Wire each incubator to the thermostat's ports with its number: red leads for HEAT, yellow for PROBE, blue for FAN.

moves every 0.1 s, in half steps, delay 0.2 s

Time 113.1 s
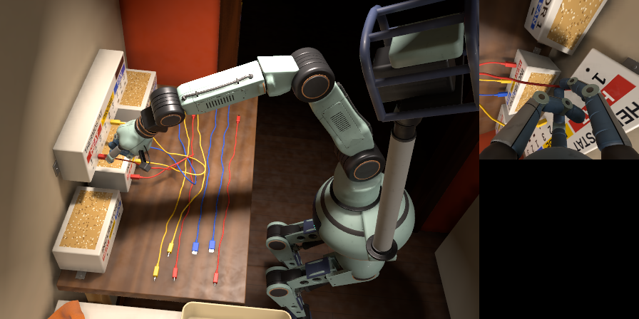C548 R431733457439579505421439505018t500528602i510505646m490506646e552668473

Rt500500499i504502501m495502501
Ri500501501m499500501
Rt500500501m503498500
Rt500500501m503499500
Ri498499500
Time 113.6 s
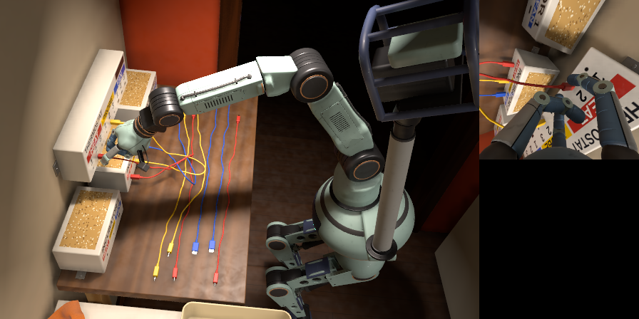C548 R431734457439579505421439505034t500528601i520511647m479511647e552668473

hold
hold
R508486499
R518472496
R529466485499494498500
R533474475499484498500
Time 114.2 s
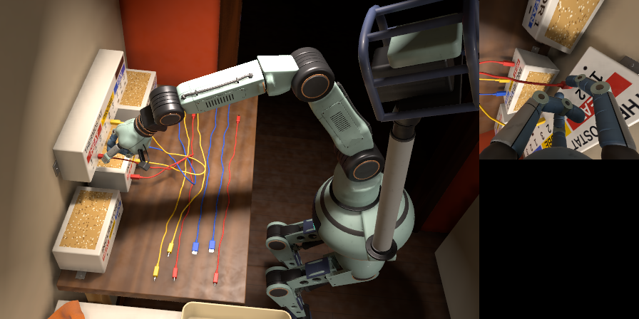C548 R432730456439579505421439505031t500528602i518510647m482511647e554667473

R532488460499474498500
R531502446501468497500
R531510439500464496500
R531512439500462496500
R531512441501462497500
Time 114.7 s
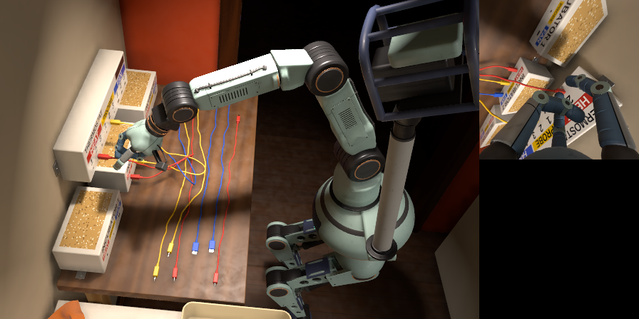C548 R441728444442581490421441486030t500528602i518510647m482511647e561663473

R531512441499464496500
R531510439499464496500
R531512439501462497500
R529512440501462497500
R529512440501462497500
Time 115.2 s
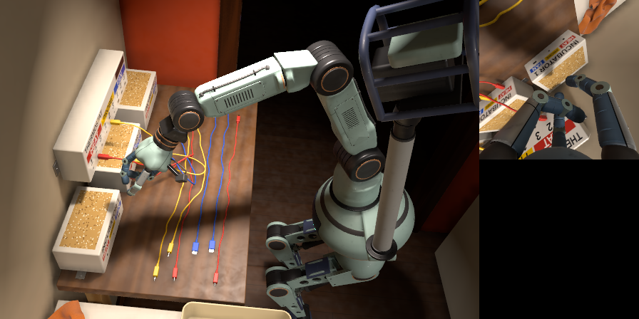C548 R450731428450582472429443459030t500528602i518510647m482511647e562662472

R528514443501462497500
R525520448501464497500
R524526455501464497500
R519532461501462497500
R515542467503462497500
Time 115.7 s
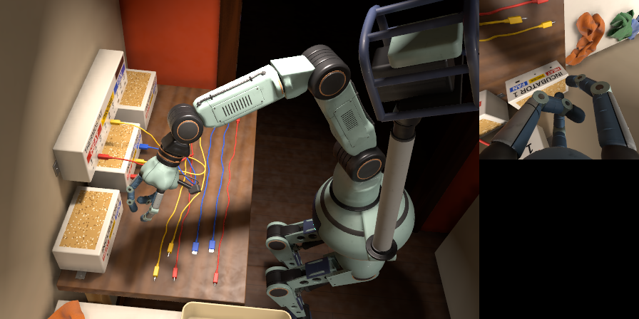C548 R458736412464584459446445436031t500528602i518510647m482511647e559664470

R511548472503464497500
R509554478502464499500
R507560485502464499500
R505566490502464499500
R503570490502464499500
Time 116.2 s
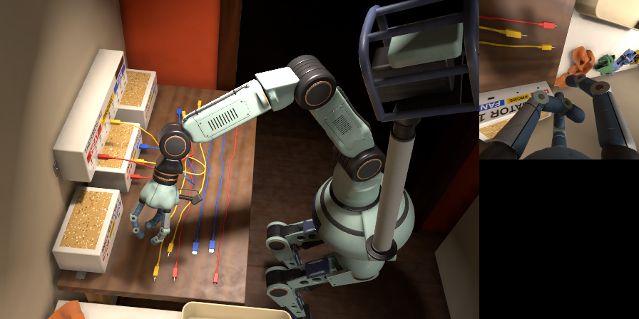C548 R462750405482586452470448420030t500528602i518510647m482511647e551670466

R501568491502466499500
R501566491502470499500
R502556495502482499500
R500542500
R501522502
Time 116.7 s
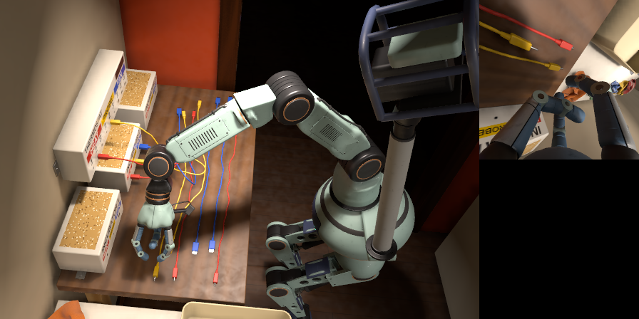C548 R463768403497587450494450414030t500528602i518510647m482511647e540680463

hold
hold
hold
hold
hold
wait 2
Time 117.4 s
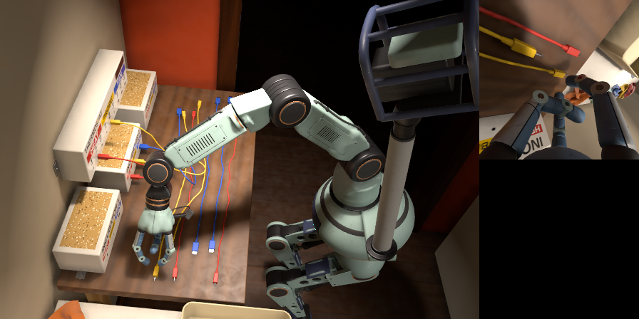C548 R463771403497587450494450414030t500528602i518510647m482511647e540681462

R501514497
R505526496
R505532496
R504530499501502502500
R502524499
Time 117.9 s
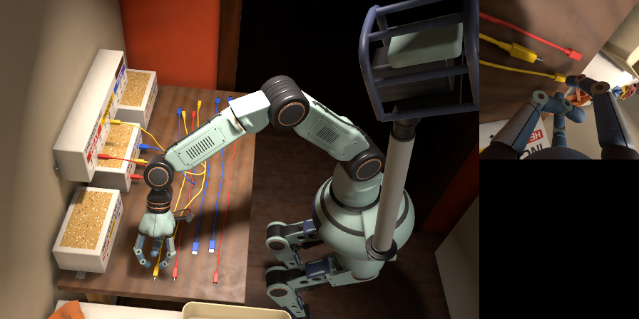C548 R464775402497587450494450414031t500528602i518510647m482511647e539682462

R500518500500500500500
hold
R500502500
hold
hold
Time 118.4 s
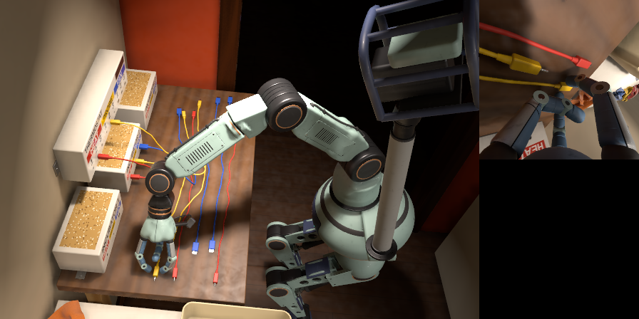C548 R464779402496587450493450414031t500528602i518510647m482511647e538683461

Ri492495500m508495500
Ri479488488m520488488
Ri479488487m521488487
Ri480489486m520489486
Ri478494485m522494485
Ri476499485m524498485
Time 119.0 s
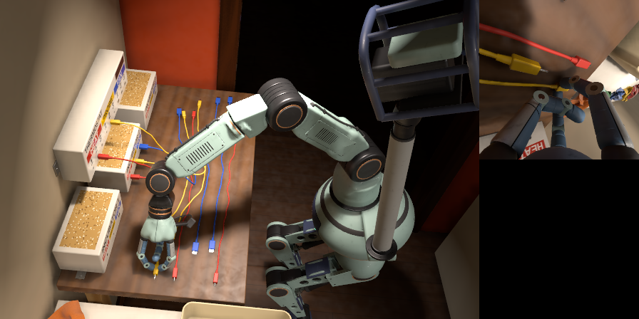C548 R464779402496587450493450414018t500528602i511501643m488501643e538683461

hold
Rt500500499
hold
hold
hold
R500486500
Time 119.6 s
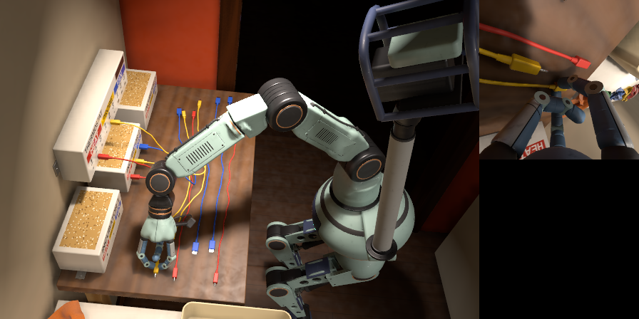C548 R464779402496587450493450414017t500528601i511500642m489500642e538683461

R500472500
R500458500
R501450502500502500500
R501442502500512500500
R502438499500524500500
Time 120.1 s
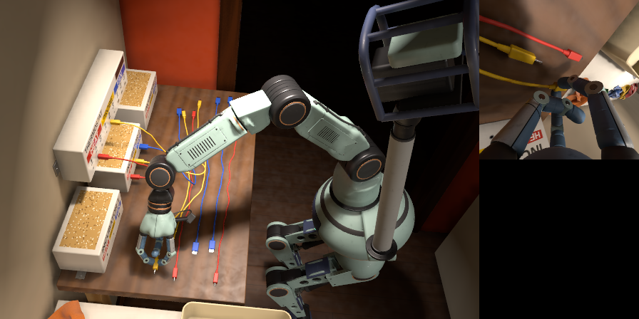C548 R464771403495587450493450414017t500528601i511500642m489500642e541680462

R502434499500532500500
R503436501499536498500
R501436502499536498500
R501436502500536500500
R500438504500536500500
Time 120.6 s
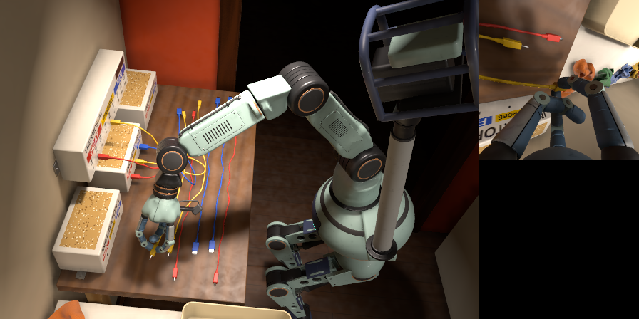C548 R464753403482587453468450420017t500528601i511500642m489500642e551671465

R496442508500536500500
R493452515500536500500
R489462523500536500500
R485472533500538500500
R481482541502538499500
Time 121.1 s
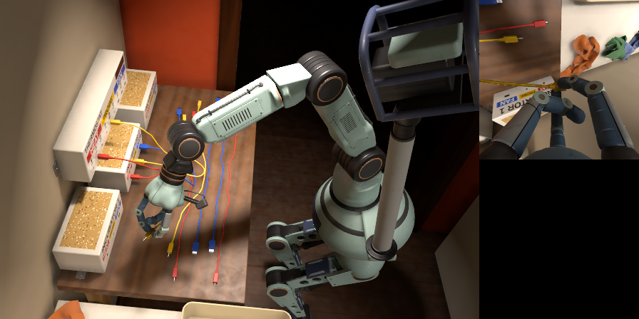C548 R462739406467586462443450435017t500528601i511500642m489500642e559665467

R478494549502536499500
R476504550500536500500
R478516544500538500500
R484524536500538500500
R488536526500536500500
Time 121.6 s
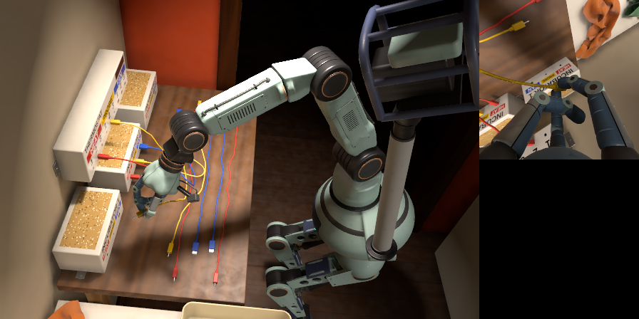C548 R456738419456587476424450458017t500528601i511500642m489500642e561664469

R492546518500536500500
R495556508502536499500
R497562503502538499500
R498564501500538500500
R496562501500536500500
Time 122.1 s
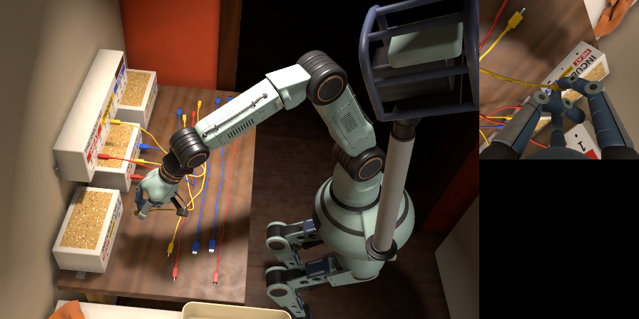C548 R454751424451587493414450486017t500528601i511500642m489500642e557666465

R484556508500530500500
R469546514500522500500
R463528516500512500500
R463514516
R476504509
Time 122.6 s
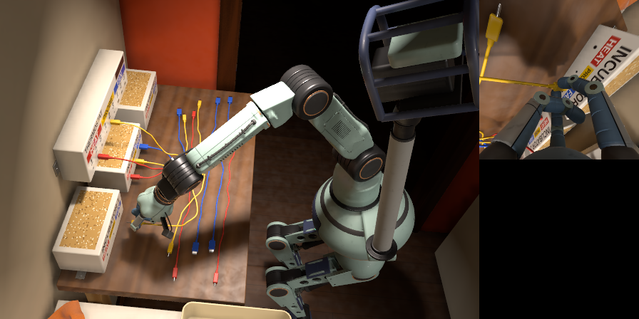C548 R448765426451587504413451507017t500528601i511500642m489500642e549673461

R493502503
hold
hold
hold
hold
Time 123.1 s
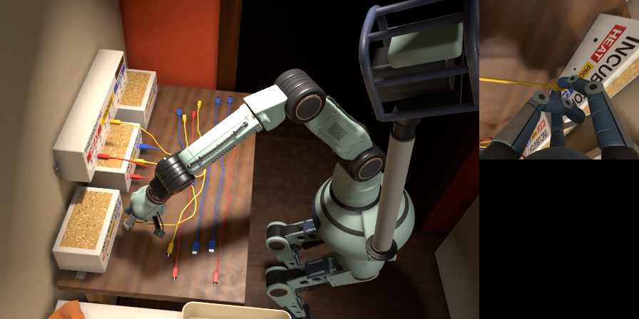C548 R445765428450587504414450507017t500528601i511500642m489500642e547675460

hold
R496510491501500502500
R493520481
R488530474499500503500
R487534471499500503500
R489526481
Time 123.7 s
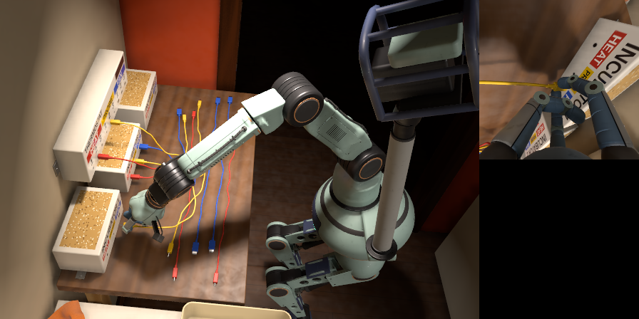C548 R444769424449586504414449507017t500528601i511500642m489501642e545677458

R491514493501500502500
R492506501
R492502501
R492500501
R494498500
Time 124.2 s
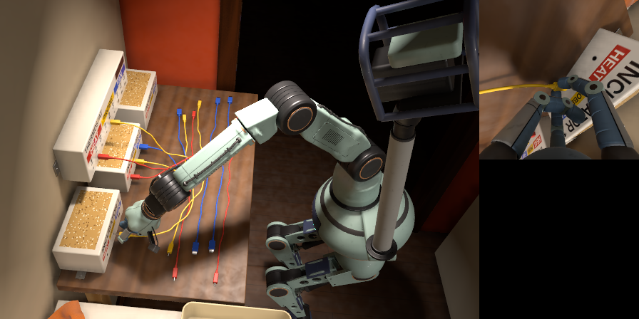C548 R441773422448586504415448507017t500528601i511500642m489501642e542681456

R494498500
hold
hold
R498500501
hold
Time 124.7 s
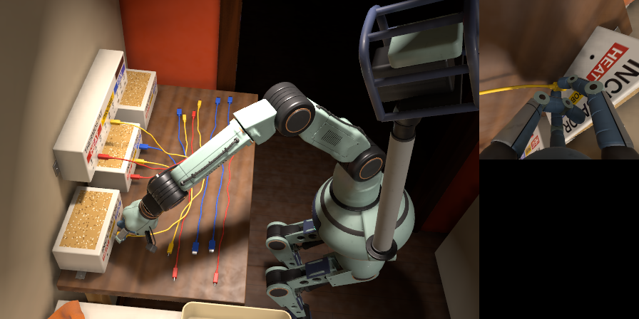C548 R440773422448586504415448507017t500528601i511500642m489500642e541681456

hold
hold
R496502500
R494502500
R490502502499500503500
R489502500500500504500
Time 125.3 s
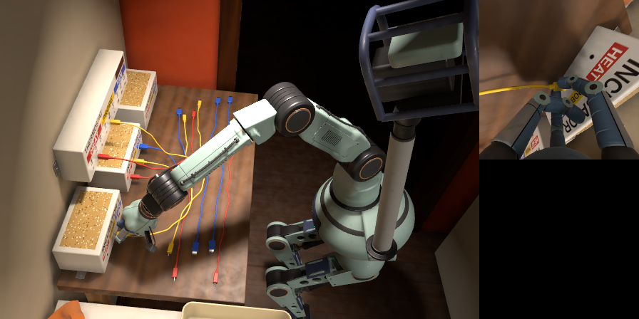C548 R439773422448585504415448507017t500528601i511499642m489500642e541682456

R489502500
R489502500501500502500
R488502502
R485500501
R482500503
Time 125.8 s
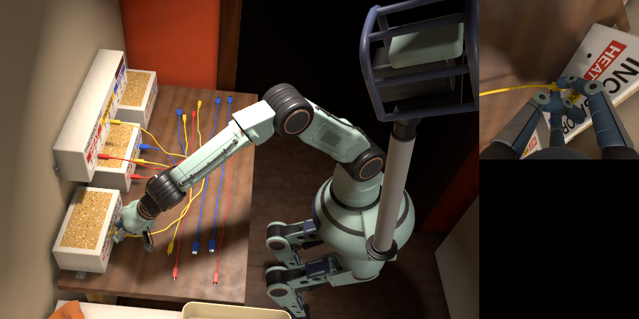C548 R438773422447584504416446507017t500528601i511498641m489498641e540683456

R482502503
hold
R489502500
hold
hold
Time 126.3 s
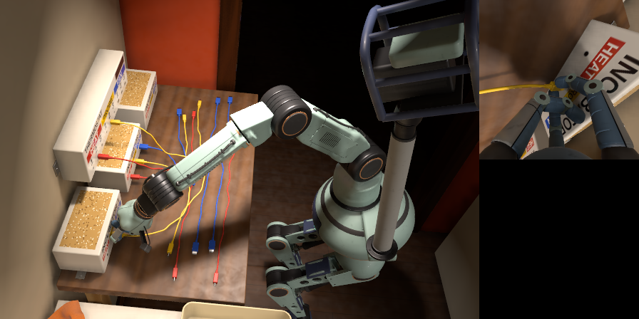C548 R436773422447584504416446507019t500528601i511495640m489496640e539684455

R500502500
R506502500
R506502500
hold
hold
hold
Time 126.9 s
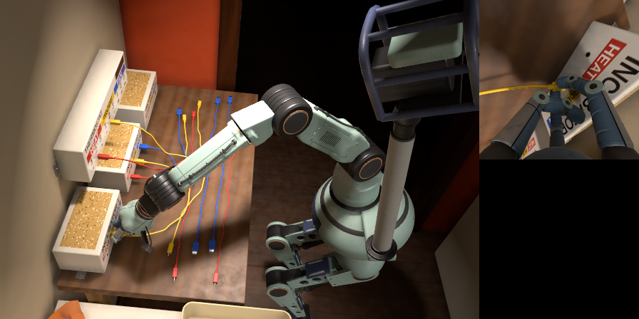C548 R437773422446584504416446507017t500528601i511498641m489499641e540683456

Rt500500501i496503497m504503497
Ri510506498m490506498
Rt500500499
Rt500500499i510505498m490505498
Rt500500501i509507503m491507503
Rt500500501i502506505m499505505
Rt500500501i496503504m505503504
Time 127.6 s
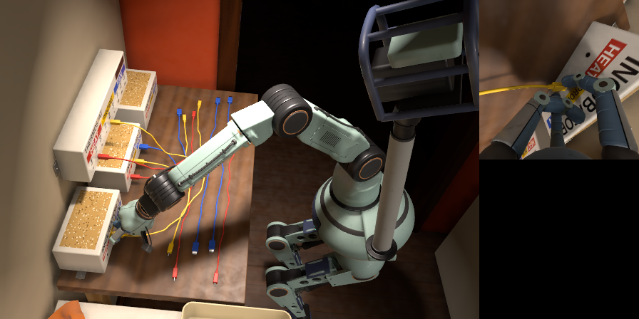C548 R437773422446584504416446507031t500528601i520504639m479505639e540683456

Ri493502504m506501504
Ri487501502m503501503
Ri485502501
Ri488503501m500501502
Ri497504502
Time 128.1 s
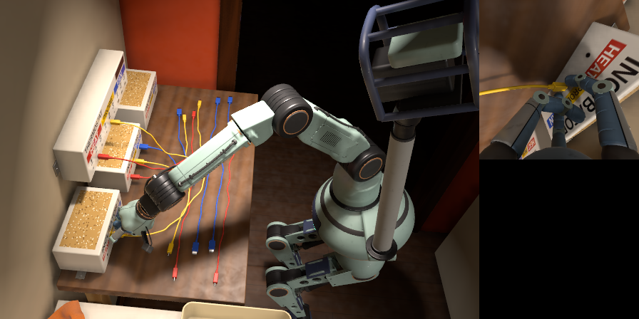C548 R437773422446584504416446507028t500528602i515508645m481509645e540683456

Ri504507501m501502502
Ri509509499m502503502
Ri509508498m502504501
Ri509508498m502505501
Ri511509499m500505500
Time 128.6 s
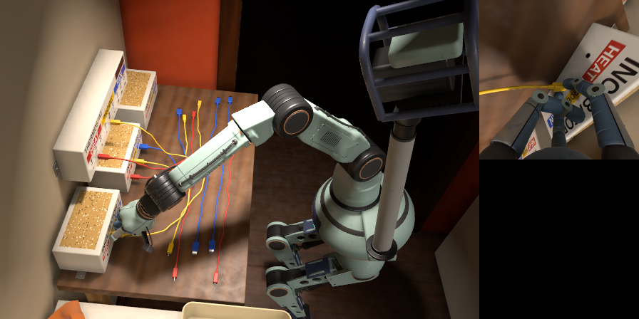C548 R437773422446584504416446507027t500528602i513510645m483510648e540683456

Ri513510502m499505499
Ri513510505m497505498
Ri505507505m496504498
Ri497505504m495503499
hold
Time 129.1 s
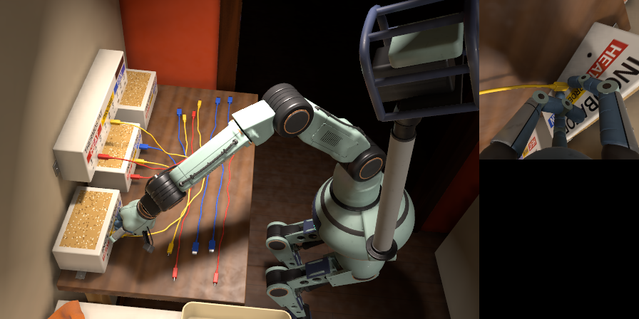C548 R438773422446584504416446507033t500528602i522513644m483512646e540682456

hold
hold
hold
R503488503
R513470501
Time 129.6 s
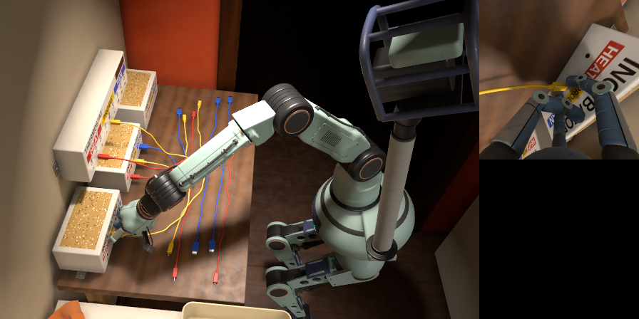C548 R437773421446584504416446506033t500528602i518511646m480512644e540682456

R528448500500506500500i499501499m503497502
R539432502500512500500i499497498
R538436505499514498500i500496499
R520466503i501497500
R504494500502504499500i501498501
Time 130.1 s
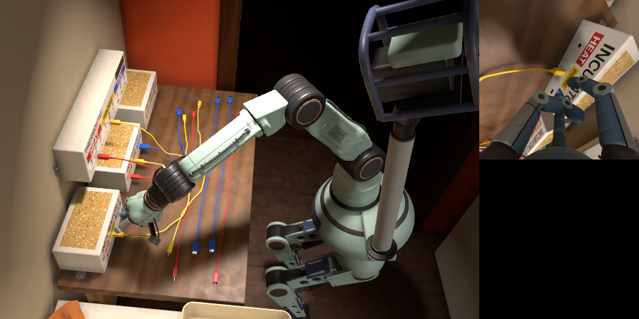C548 R445759422447584507417446512031t500528602i517513645m481511647e548674458

hold
R500500500500500500500
hold
hold
R492516496500496500500
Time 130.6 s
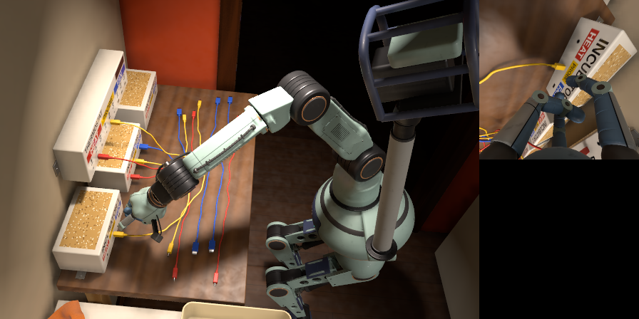C548 R445758423447584509417446513031t500528602i518511646m482511647e549674458

R488524496500492500500
R499504498500498500500
R518470502498508501500
R536438506500518500500
R547418512499526498500
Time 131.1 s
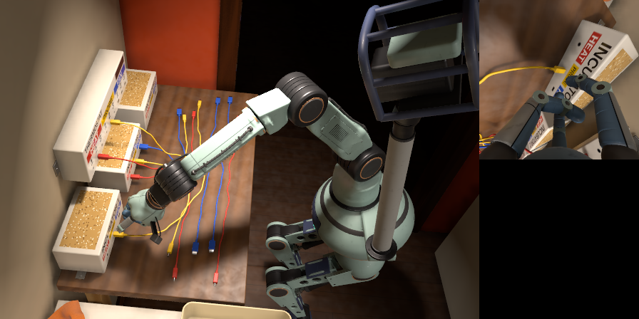C548 R446758422447584508417446513031t500528602i518511646m482511647e549674458

R549416529499530498500
R546426549501532497500
R537446571501534497500
R529466588499534498500
R520484599499532498500
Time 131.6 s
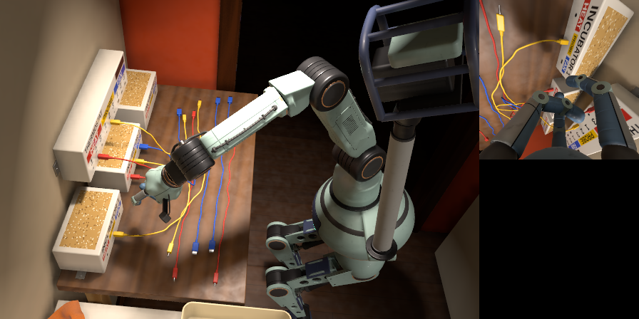C548 R458739433452585522423447536031t500528602i518511646m482511647e560665464

R513494604501530497500
R511500605501530497500
R511502603500530500500
R511500605500528500500
R511500605501528497500
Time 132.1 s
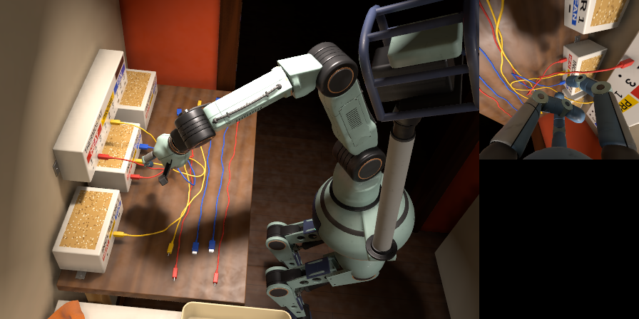C548 R462737462461585534436448557031t500528602i518511646m482511647e565661472

R511500605501528497500
R511500603500528500500
R511498605500528500500
R511500605500528500500
R511500603500528500500
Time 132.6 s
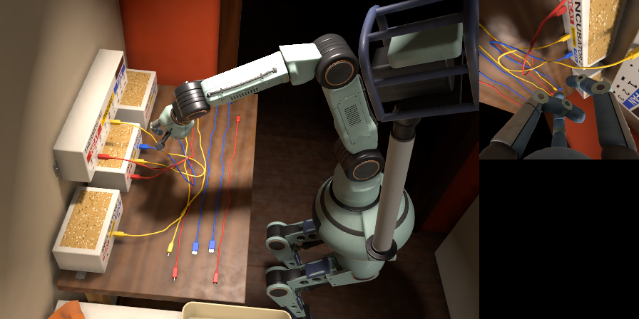C548 R465736491471586542453449572031t500528602i518511646m482511647e566660478

R511500603501530497500
R511500603501528497500
R511502605500528500500
R511502605500528500500
R511508603500528500500
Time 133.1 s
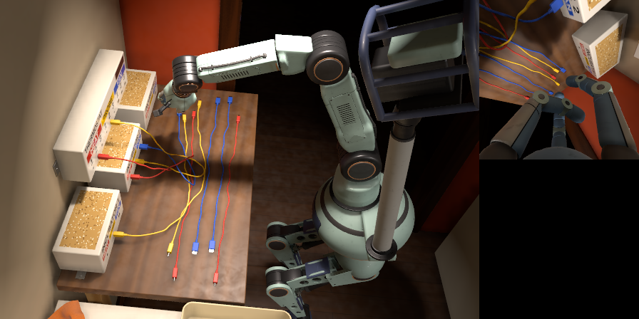C548 R468737520484587547473450582031t500528602i518511646m482511647e563662483

R509530593500526500500
R509556580502522499500
R508582555
R506596532
R504600518
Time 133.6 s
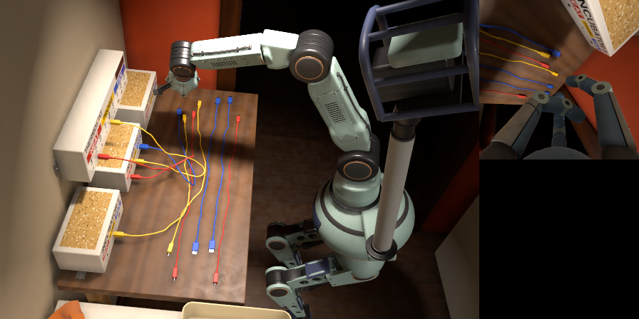C548 R471748543495587549490450586031t500528602i518511646m482511647e554667490

R502598512
R500574506
R501548502
R499522498
R501508497
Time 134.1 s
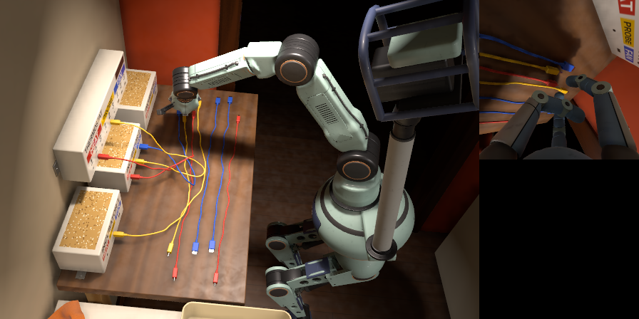C548 R472770546495587550490450586031t500528602i518511646m482511647e548672493

hold
hold
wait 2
R498500501500502500500
hold
R500500500
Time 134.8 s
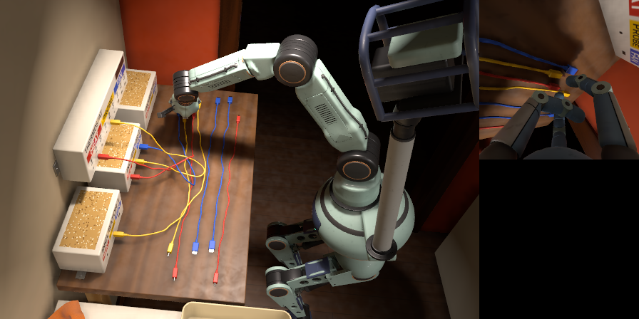C548 R472771545494587550490450586031t500528602i518511646m482511647e547673493

hold
R501500502
R499504513
R496510529
R493514543
R491516550
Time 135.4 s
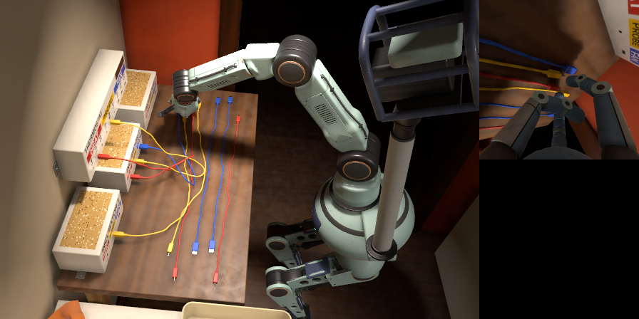C548 R472771547495587550491450586031t500528602i518511646m482511647e546674494

R494522547
R495522538501500502500
R498524522
R498522507
R501514487
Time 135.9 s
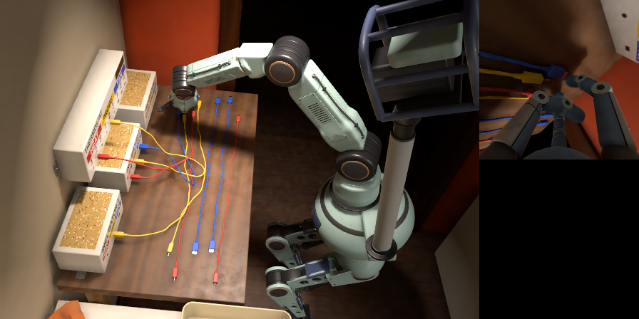C548 R470777559495587550491450586031t500528602i518511646m482511647e542679499

R501506474
R503502469i500499501
R503502469i501498501m499499500
R503500467m499498500
R503500469i500497500m498497500
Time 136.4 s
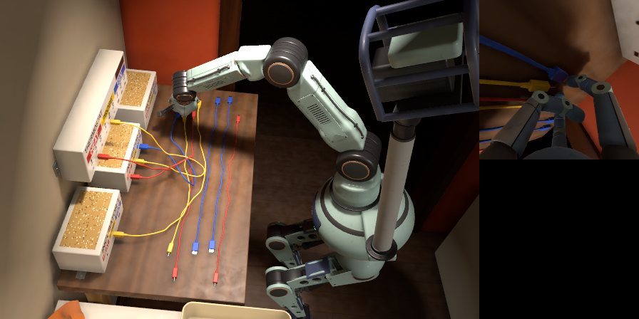C548 R470779554494586550491450586031t500528602i518511647m482511647e542678497

R501502470i500496499m498497500
R501502470i499496499m499497500
R503502473i499497498
R503502480m501498500
R502502489i500500498
